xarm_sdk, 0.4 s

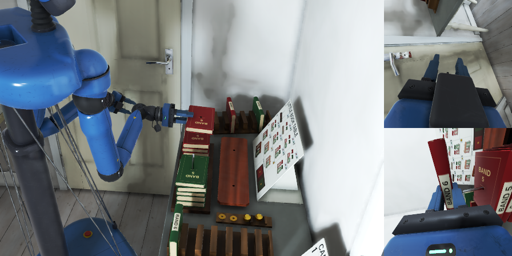R 542 -129 249, 76 -64 -7, -6 4 -100, 24. L 431 228 158, 81 0 -58, -58 0 -81, 43. Base. Camera -314 -1332 1209, 48 67 -57, 82 -57 2
right.set_servo_cartesian([542.2, -128.6, 248.9, -94.2, -0.2, -130.0])
right.set_gripper_position(215)
left.set_servo_cartesian([430.6, 228.2, 158.1, -125.5, -0.1, -90.0])
left.set_gripper_position(385)
base.move(0.0, 0.0, 0.0)

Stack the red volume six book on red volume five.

right.set_servo_cartesian([546.6, -96.3, 246.7, -89.9, -0.3, -129.7])
right.set_gripper_position(3)
left.set_servo_cartesian([430.4, 228.2, 158.2, -125.5, -0.1, -90.1])
base.move(0.1, -0.1, 0.0)
